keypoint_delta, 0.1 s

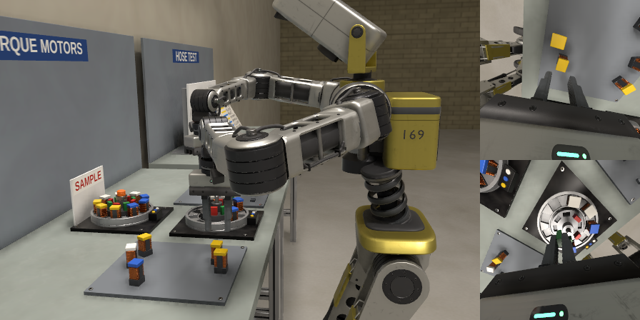R -94 296 1171, 0 100 0, 75 0 66, 9. L -55 341 925, 0 100 0, -99 0 15, 33. Base. Camera 422, 0 21 98, 100 2 0

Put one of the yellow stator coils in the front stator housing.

R497519486504501507493501494 L498507484500500504499500498
